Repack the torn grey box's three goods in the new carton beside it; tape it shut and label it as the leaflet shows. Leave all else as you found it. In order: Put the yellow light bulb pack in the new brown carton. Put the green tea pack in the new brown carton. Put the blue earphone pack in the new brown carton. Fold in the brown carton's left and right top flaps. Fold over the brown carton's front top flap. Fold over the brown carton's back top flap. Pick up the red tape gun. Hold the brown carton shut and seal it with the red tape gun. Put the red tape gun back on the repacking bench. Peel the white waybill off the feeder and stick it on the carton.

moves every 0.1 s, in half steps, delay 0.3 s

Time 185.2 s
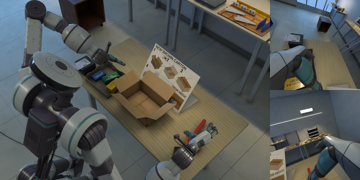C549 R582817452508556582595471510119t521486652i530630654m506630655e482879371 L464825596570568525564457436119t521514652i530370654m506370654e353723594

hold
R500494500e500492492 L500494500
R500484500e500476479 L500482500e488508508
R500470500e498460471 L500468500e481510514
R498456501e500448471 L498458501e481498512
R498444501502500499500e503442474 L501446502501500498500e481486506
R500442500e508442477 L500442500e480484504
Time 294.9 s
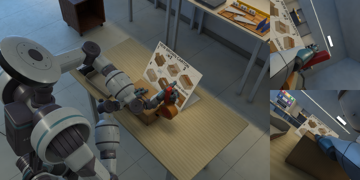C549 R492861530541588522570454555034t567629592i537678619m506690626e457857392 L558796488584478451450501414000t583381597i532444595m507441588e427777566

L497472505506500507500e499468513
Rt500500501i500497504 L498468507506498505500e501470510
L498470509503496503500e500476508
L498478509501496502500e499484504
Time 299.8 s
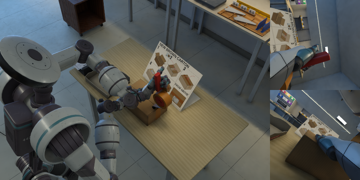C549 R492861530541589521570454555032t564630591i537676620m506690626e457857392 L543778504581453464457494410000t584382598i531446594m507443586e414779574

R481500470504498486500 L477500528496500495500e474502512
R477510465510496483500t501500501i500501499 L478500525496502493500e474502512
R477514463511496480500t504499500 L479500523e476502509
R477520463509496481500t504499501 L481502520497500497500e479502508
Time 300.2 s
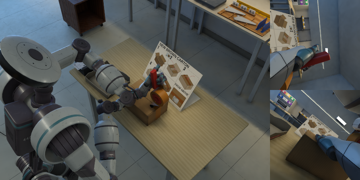C549 R490861528543588521569453555032t564630592i537676621m506690626e456857390 L539777509580450466456491410000t584382598i531446594m507443586e409779577

R484522459509496481500t506498501i500501499 L483502520497500497500e481502507
R495520454508498483500t506497501 L487502518497502497500e483500507
R511520453504498491500t505497502 L489502514e485500506
R526518459t504497502 L489502512499500498500e487500506
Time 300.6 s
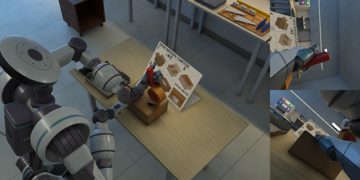C549 R486862520553580529561440553032t566630591i537677620m506690626e454857377 L534777514578447467456491411000t584382598i531446594m507443586e404779579

R524520474499500498500t501500500 L489502514e488500503
R510526491 L489502514499500498500e487500504
R500518500 L487502514e487500504
R498512501 L487502514499500498500e485500506
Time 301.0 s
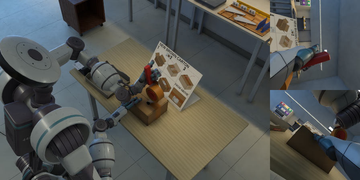C549 R488866510558574533555434551036t574627592i537677619m506690626e456853363 L531776517577445467455490411000t584382598i531446594m507443586e400779581

Rt501500500i501497504 L487502518498500499500e483500507
L485504521498502499500e479500508
Ri501496505 L481502522499502498500e476498509
Ri501495506 L478502525499500496500e474498510
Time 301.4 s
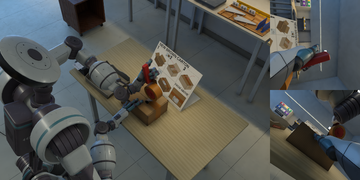C549 R489868510559573534554433550037t574628592i537681614m506690626e456853362 L529776520577444468455490411000t584382598i531446594m507443586e397778582

Ri501495507 L476502526e474498510
Rt498501500 L479502523499502498500e475498507
Ri501494508 L490504515499502498500e485498504
Ri501492510 L496502507499500498500
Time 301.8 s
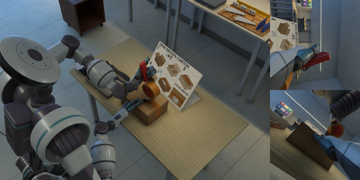C549 R489868510559573534555433550038t575627592i537681614m506690625e456853362 L525776524576443468455489412000t584382598i531446594m507443586e392778584

Rt501500500i501490512
Ri501491511
Ri500490511 L499504504
L490504515499500498500
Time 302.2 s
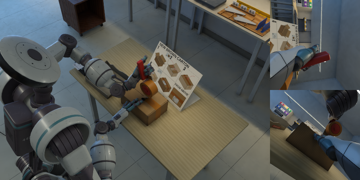C549 R489868510559573534555433550037t574628592i538681615m506690625e456853362 L522776527575442469454488412000t584382598i531446594m507443586e388777585

Rt498501500i500490511 L479502529496500495500
Ri500490511 L469502538494502495500e464498511
L467504539494502495500e462494511
Rt501500500 L467504539496502493500e461494509
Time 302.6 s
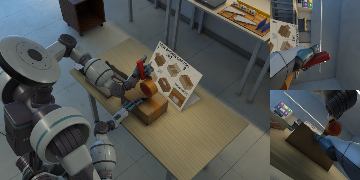C549 R489868510559573534554432550037t575627592i538679617m506690625e456853363 L521776528575442469454488412000t584382598i531446594m507443586e387777586

Ri500489512 L467504539496502493500e460496507
L468506541496500495500e459498508
L467506539496500495500e460498507
Rt498501500i500489512 L467506539496502493500e462498507
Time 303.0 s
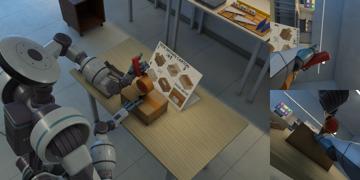C549 R489867510559573534554432550036t574628592i538678618m506690625e456853362 L514776536572437471453486413000t584382598i531446594m507443586e379776588

L467508539494502493500e462498507
Rt498501500i500488512 L468508541494502495500e462498505
Rt500499500 L468508541496502495500e461496503
Rt499500500i500488512 L468508541496502495500e465496502
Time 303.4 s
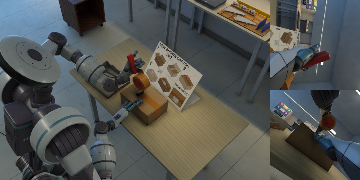C549 R489867510559573535554432550036t574628592i538678618m506690625e456853363 L506776545569432474451483414000t584382597i531446594m507443587e369776590

L467510539496500495500e465496502
L469512538494500495500e467498501
L470510540494502495500e467496501
L468512541496502495500e467496501
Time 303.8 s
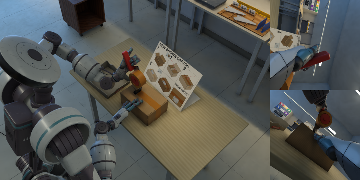C549 R489867510559573535554432549036t573628592i538678619m506690625e456853363 L499777553565428477450481416000t584382597i531446594m507443587e361775590

L468512541496502495500e467496501
Ri500488512 L467512539496502495500e468498499
L469514538494500495500e468498499
L469514538495500497500e468496499
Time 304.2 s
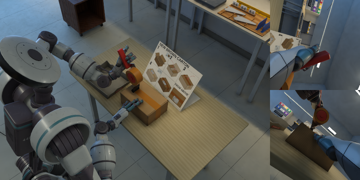C549 R489867510559573535554432550036t573628592i538678619m506690625e456853363 L493777560562424480448479417000t584382597i531446594m507443587e356774591

Ri500489512 L469514538497502497500e470494498
L471514537497502497500e473494500
L476512532498502499500e477496498
Ri500488512 L487510518500500500500e485498498
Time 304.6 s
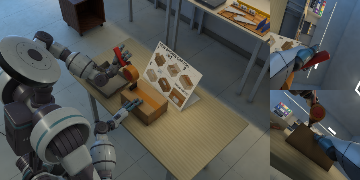C549 R489867510559573535554432549035t573628592i538677619m506690625e456853363 L486779568557420484446477419000t584382597i531446594m507443587e349774590

hold
hold
hold
L494508514501500502500
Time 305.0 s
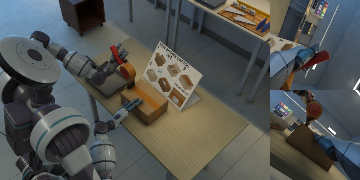C549 R489867510559573535554432549035t573628592i538677620m506690625e456853363 L480780574554417487444476420000t584382597i531446594m507443587e345773590

L489510526500502500500
L484512530499502498500
L483512528497500497500
L481514528495500497500
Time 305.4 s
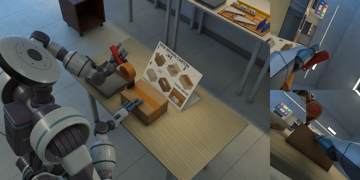C549 R489867510560572535554432549035t573628592i538677620m506690625e456853362 L480780575554416488444476420000t584382597i531446594m507443587e344773590

L481508526494502495500i501500495m501498495e490496501
Ri500489512 L482502524494500493500e492494500
L482504524491500492500e493500498
L481502528489500491500e491500498
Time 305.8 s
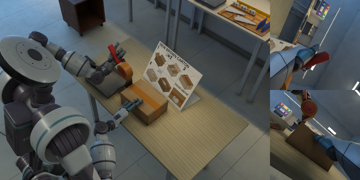C549 R489867510560572535554432549035t573628592i537677620m506690625e456853362 L475783582550414491443475422000t584382598i531447594m507444586e340773590

Ri500490510 L479506529487502491500i500500495e489502499
Ri500491510 L475502530487502491500e485500498
L473500531487500491500e485498498
Ri500490510 L475506528486498489500e489502497
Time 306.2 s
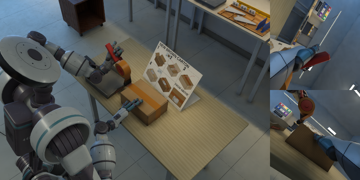C549 R489867510560572535554432549035t573628592i537677620m506690625e456853362 L471784587546411495441474423000t584382598i531447594m507444586e339773589

Ri500490510 L477512521489496491500e494508495
L480522510491492492500m500498495e503516495
Ri500490510 L481534499492488494500e511524495
L483538492493486496500e515528494
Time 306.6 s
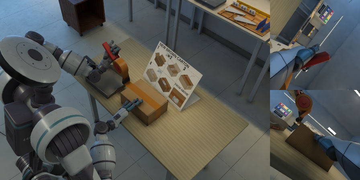C549 R489867510560572535554432549036t573628592i537678619m506690625e456853362 L465784594540408502439472426000t584382598i531447594m507444586e336773589

L485532492494486493500e517528493
Ri501489511 L495524489492490494500e521526494
L508514483490496493500
L514506483489498491500
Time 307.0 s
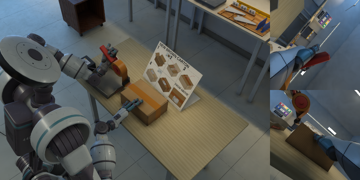C549 R489867510560572535554432549036t573628592i537677619m506690625e456853362 L460791595536407509444471423000t584382598i531448594m507444585e337777588

L515502485491500492500
L510498491494500495500
R499514498 L503498497495500497500
Li501500494m500498495
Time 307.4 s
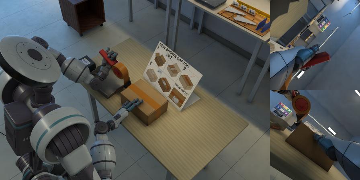C549 R489867510560572535554432549035t573628592i538677619m506690625e456853362 L460795592531406515446470421000t584382598i531448594m507444585e341782587

hold
Ri500490511 L504500499
L508502493494500495500
L513506488
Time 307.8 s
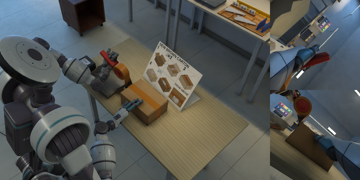C549 R489867510560572535554432549035t573628592i538677619m506690625e456853362 L461795591529406516446470422000t584382598i531448594m507444585e342783587

L513512488m501498495
L511518488
Ri501489511 L508520491m501498494e522516496
L508520493i501500493e522514498
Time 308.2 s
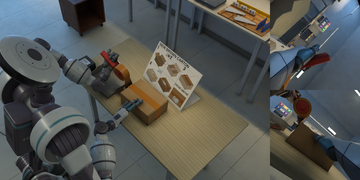C549 R489867510560572535554432549036t573628592i537678619m506690625e456853362 L462796590530406515446470422000t584382598i531449594m506445585e343784586

L514514490493498496500
L518506484496498499500
L525492478499498502500
L530480473499498504500
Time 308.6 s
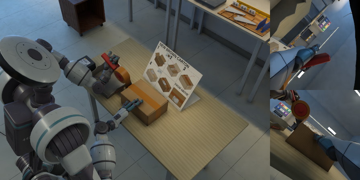C549 R489867510560572535554432549035t573628592i537677619m506690625e456853362 L463800589531406514446470421000t585382598i531449594m507445584e346786586

L533476470500498506500
Ri502490510 L533476470502496506500e522496504
L535476469502496506500e524494503
L535476469500498506500e521496502
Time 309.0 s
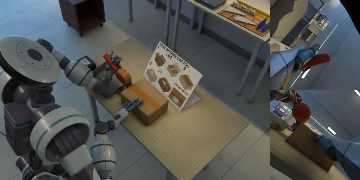C549 R489867510560572535554432549035t573628592i537677619m506690625e456853362 L468798584539408508450471419000t585383598i531450594m507445584e347786586

L530476473499498504500e519500501
L525480478496498501500e519504501
Ri503490511 L517486487493498496500e518506499
hold
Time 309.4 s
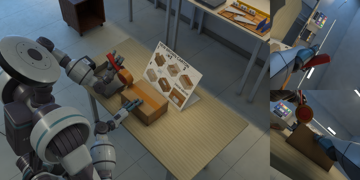C549 R489867510560572535554432549035t573628592i537677619m506690625e456853362 L475794578550413500454474415000t585383598i531450594m507446584e350782587

hold
L505494496
L504494499
L491494511
Ri504489511 L479492527
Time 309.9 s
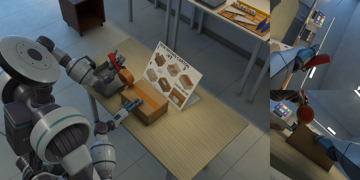C549 R489867510560572535554432549036t573628592i537677619m506690625e456853362 L476793576552414499455474414000t585383598i531450594m507446584e350782588

L467486539
R499512502493498504500 L466482541m500498494e466478506
R501496510496494507500i503490510 L477488528
R505476517499488513500i503490510 L491488513
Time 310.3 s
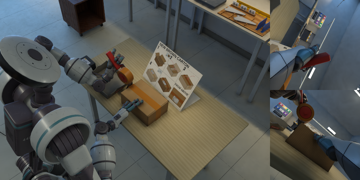C549 R489867510560572535554432549035t573628592i538677620m506690625e456853362 L472791581549413501455473415000t585382598i531449593m507445585e345780588

R512448528504482520500e552484506 L496456509
R516426533507478525500i501494505e571478509 L495420512
R515412531513476523500i498505495e577472507 L508406498498500501500
R514410525517476524500i497509491e575470501 L527418478497500505500
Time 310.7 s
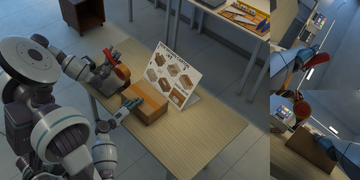C549 R490862513550576541556435551031t573628592i540668629m506690626e461852362 L468787585548413503455472415000t584382598i531449593m507445585e341776589

R517406522521478523500i498510491e570466498 L552444458498500509500
R520408517523480522500i499505494e564464492 L573474441498500513500
R522412512527482521500e554466484 L583494434498500513500
R527414507530484518500i500502497e542470480 L581496435498500513500
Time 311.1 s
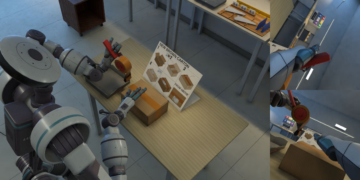C549 R492845520531578555558439554034t573628592i538674623m506690626e473847364 L472770583550414503456471415000t584382598i531449593m507445585e339770590

R529418500532486516500i500503496e526476474 L579494435498502513500
R529420494533488513500i500503496e513482473 L579492433499502513500
R533430486535492513500e494492471 L579494433499500513500
R540440480536494510500e473506470 L581496435498500513500
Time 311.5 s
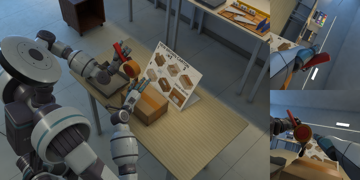C549 R496825523512568572561437549035t573628592i538676622m506690626e485840361 L490769569559419503459466415000t584382598i531449593m507445585e354773591

R545444476538496510500 L581492435498502513500
R544450473538498508500 L579494433498502515500e588504481
R546458464537500506500 L577494434498500515500e589498478
R549466454537502506500 L579492435498500513500e590498474
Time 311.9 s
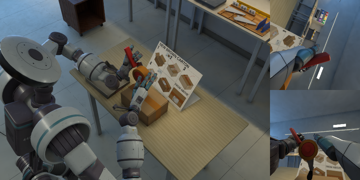C549 R504809521502548588564432536034t573628592i537675623m506690626e486837355 L507768555566425503461463416000t584382598i531449593m507445585e373775589

R553476447537504506500 L581496433496500514500e589502470
R556482442537508506500 L581494435496500514500e588500466
R555488438537510504500 L579492435498500515500e588498464
R555492432536510502500 L577492436498500515500e584494461
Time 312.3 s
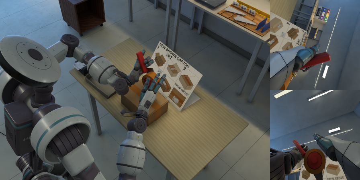C549 R514798513500523597567428517034t573628592i537675623m506690626e471844353 L525768541573432503465459416000t584382598i531449593m507445585e392776584

R555500424536512502500 L579494435496500516500e583494455
R556504419536514502500 L579492433498500513500e580492452
R554510420536514502500 L577496436498502515500e568514449
R549510425532514503500 L571498442498502513500e552550443
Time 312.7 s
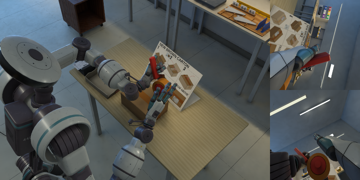C549 R527793499505496600569428494034t573628592i537675623m506690626e447854360 L542767527580439503469455416000t584382598i531449593m507445585e412776576

R537508441525512501500 L554498457497500511500e533562449
R526506461517508501500 L535498471498500509500e519550459
R513504482509504502500 L515496485e507526479
L503498497
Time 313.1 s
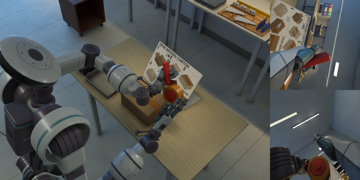C549 R538793482514472595568433470034t573628592i537675623m506690626e428860375 L559766514584447502472452416000t584382598i531449593m507445585e427780565

hold
hold
L500500500497500503500
hold
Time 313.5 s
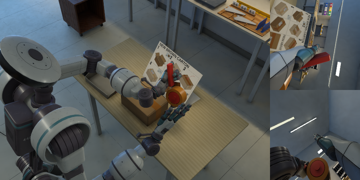C549 R541793478516467593568436465034t573628592i537675623m506690626e425860380 L562766511586448503474452416000t584382598i531449593m507445585e430787559

Rt505498501i500503496
Rt529474511i498500499m500496503
Rt535434531i495492504m500487506
Rt510395546i494491505m499477506
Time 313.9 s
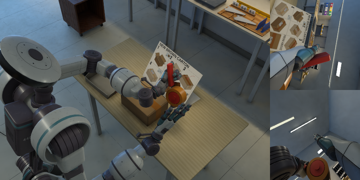C549 R541793478517467593568436465034t573628592i537675623m506690626e425860380 L562766511586449503474451417000t584382598i531449593m507445585e430787559

Rt457375539i495488505m499478502
Rt416389511m500489499
Rt427424491i499496501m500495498
Rt452457480m500497499
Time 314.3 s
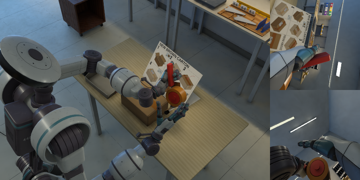C549 R541793478517467593568436465100t603548631i532666629m506670633e425860380 L562766511586449503474451417000t584382598i531449593m507445585e430787559

Rt490486490
Rt498497496
R500498500t501502499i500498502m500498501
R510498512499500498500t499506504i500494506m500495505 L499498498
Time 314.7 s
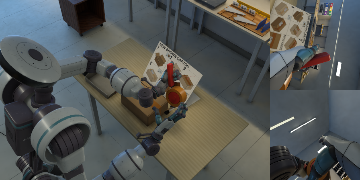C549 R541793478516467593568436465119t521456633i530660631m506661631e425860380 L562766511586449503474451417000t584382598i531449593m507445585e430787559

R522496525497502497500t499508508i500491508m500492508
R531494535494502495500t499511510i500489510m500490510
R534494538494502495500t500512509i500489509m500489510
R534498538495502497500t500511507i500489509m500489509
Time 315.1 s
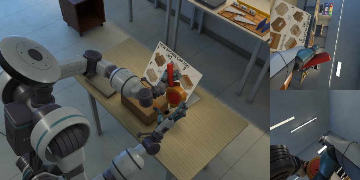C549 R542793480516467593567435465119t522459632i530657634m506657634e426861381 L562766511586449503474451417000t584382598i531449593m507445585e430787559

R531502535497500497500i500488508m500488508
R527504530i500488507m500488507
R524508524t500502502i500493504m500494504
R521508521t500502502i500495503m500495503
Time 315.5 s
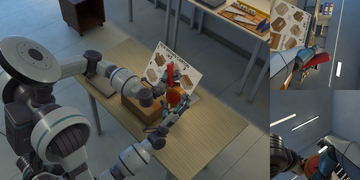C549 R549793488516470594565432467119t521472643i530643646m506644646e435861386 L562766511586449503474451417000t584382598i531449593m507445585e430787559

R518506518t500497498i500498500m500500499
R510504512t500495496i500498500
Rt500501499i500494503m500495502 L499500498499500502500
Rt500504501
